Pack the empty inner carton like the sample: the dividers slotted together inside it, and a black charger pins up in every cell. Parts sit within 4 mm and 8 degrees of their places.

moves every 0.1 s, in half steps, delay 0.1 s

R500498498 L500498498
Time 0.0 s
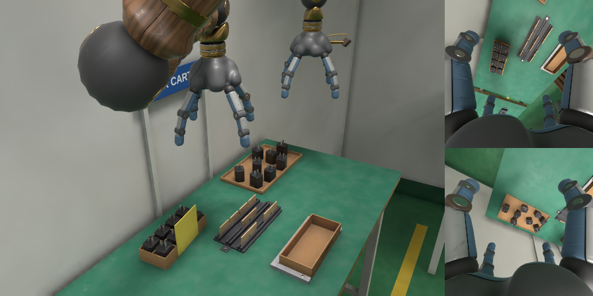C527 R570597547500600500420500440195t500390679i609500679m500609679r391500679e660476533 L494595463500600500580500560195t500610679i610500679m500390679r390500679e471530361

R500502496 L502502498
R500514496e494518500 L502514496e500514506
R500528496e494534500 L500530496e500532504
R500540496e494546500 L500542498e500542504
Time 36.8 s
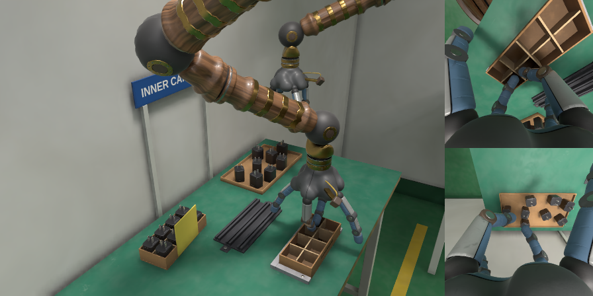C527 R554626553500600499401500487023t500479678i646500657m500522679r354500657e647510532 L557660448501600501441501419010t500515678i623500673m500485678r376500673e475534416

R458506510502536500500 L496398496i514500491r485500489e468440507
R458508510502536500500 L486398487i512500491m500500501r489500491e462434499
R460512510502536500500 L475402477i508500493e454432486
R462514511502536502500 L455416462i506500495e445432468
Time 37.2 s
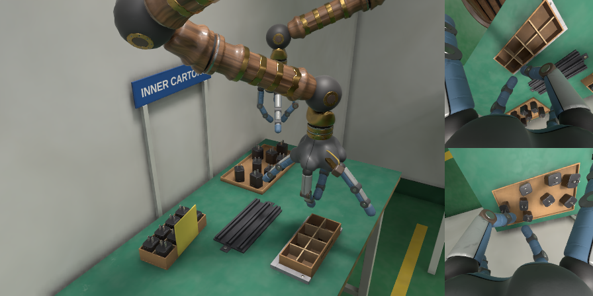C527 R545628556501600500401501515023t500479678i646500657m500522679r354500657e637513531 L555638446501600501441502419016t500518679i641500661m500482679r357500660e468522417

R462516509502536502500 L438434452r498500498e438434450
R464520509502536500500 L426456443e436440434
R466524509500536500500 L418472437e439446422
R470530507500536502500 L414486433e443448416
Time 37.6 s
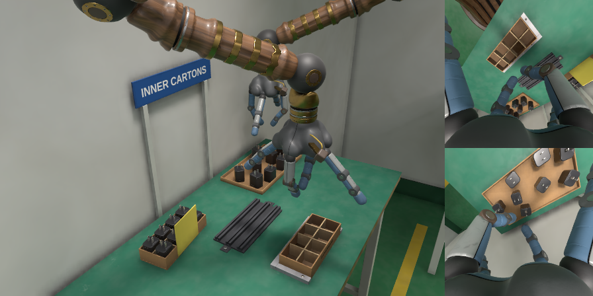C527 R536633559501600499409501542023t500479678i646500657m500522679r354500657e627517528 L541625436501600501441502419016t500518679i646500658m500482679r354500658e455508406

R476532507502536500500 L414494433e451448416
R480534505502536500500 L414498435e457448414
R484538505502536502500 L416500435e463448415
R490540504502536502500 L416500435500500500500e469444415
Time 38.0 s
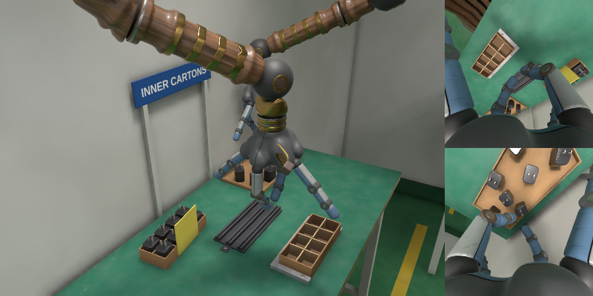C527 R531641561501600499425501566023t500479678i646500657m500522679r354500657e617523523 L522624422501600501441502419016t500518679i646500658m500483679r354500657e444498386

R494540500502536500500 L418498435e475442417
R498534500502536500500 L416498435e483440423
R500528498502534500500 L416498435e487444419
R502514500502520500500 L416500437e492466394
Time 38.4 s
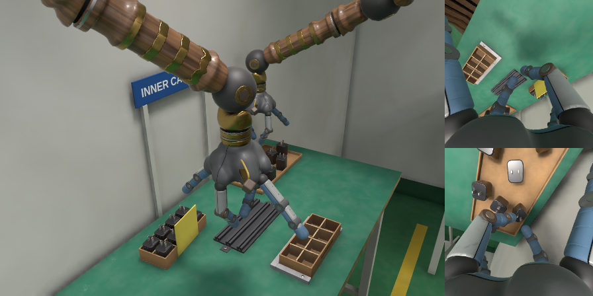C527 R529649562500600499446501584023t500479678i646500657m500522679r354500657e611529519 L503624408502600501441502419016t500518679i646500658m500483679r354500657e438485367

L418500437e499482378
R502496498502500502500 L416498435e506478382
R504498498 L420498437e512478396
L432498447e513480418
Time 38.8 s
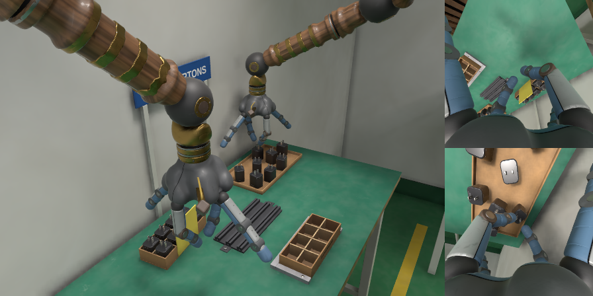C527 R529651561500600500451500587023t500479678i646500657m500522679r354500657e610530518 L484624394502600501441502419016t500518679i646500658m500483679r354500657e438479340

L447498460e512486446
L471498479e507494476
L492498494
hold
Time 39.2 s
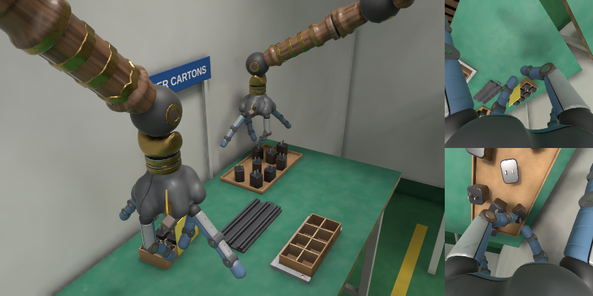C527 R529651561500600500451500587023t500479678i646500657m500522679r354500657e610530518 L474624386502600501441502419016t500518679i646500658m500483679r354500657e440475326

hold
hold
hold
L506498498
R506498498 L506498500
